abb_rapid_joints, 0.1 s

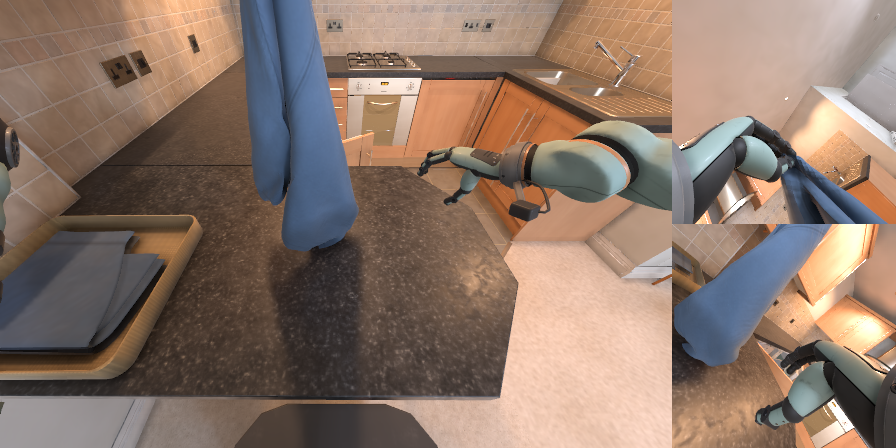R joints 94 95 -81 126 -108 26 -159, 498 -193 1104, 33 27 -91, 70 58 42, 60, tips 13 3 105, 18 76 105, 3 76 105. L joints 106 50 -22 68 124 -65 7, 535 78 1512, 37 -77 -52, -24 46 -85, 0, tips 12 -39 102, 19 -46 105, 3 -46 104. Torso joints 240. Base. Head 0 39. Camera 147 0 1366, 69 0 -73, 0 -100 0
T_ROB_R: MoveAbsJ [94.5,94.9,-81.0,125.9,-107.7,26.4,-158.5], vmax, fine, tool0;
T_ROB_R: g_MoveTo 60.5;
T_ROB_R: Set_thumb [12.7,2.8,104.6];
T_ROB_R: Set_index [17.7,75.9,105.0];
T_ROB_R: Set_middle [3.5,75.8,105.3];
T_ROB_L: MoveAbsJ [105.6,50.0,-21.7,68.4,123.8,-64.7,7.3], vmax, fine, tool0;
T_ROB_L: g_MoveTo 0.0;
T_ROB_L: Set_thumb [11.6,-39.1,101.5];
T_ROB_L: Set_index [18.6,-46.4,105.0];
T_ROB_L: Set_middle [3.2,-46.0,104.0];
Set_torso [240.2];
Set_base [0.0,0.0,0.0];
Set_head [0.1,39.0];

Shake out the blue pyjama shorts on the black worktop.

T_ROB_R: g_MoveTo 60.3;
T_ROB_R: Set_thumb [12.8,3.1,104.0];
T_ROB_R: Set_index [17.7,76.0,105.0];
T_ROB_R: Set_middle [3.5,76.3,105.3];
T_ROB_L: MoveAbsJ [107.2,46.4,-18.4,61.0,131.3,-70.3,1.2], vmax, fine, tool0;
T_ROB_L: Set_thumb [17.4,-66.4,83.9];
T_ROB_L: Set_index [15.6,-22.7,91.9];
T_ROB_L: Set_middle [3.6,-37.0,99.3];
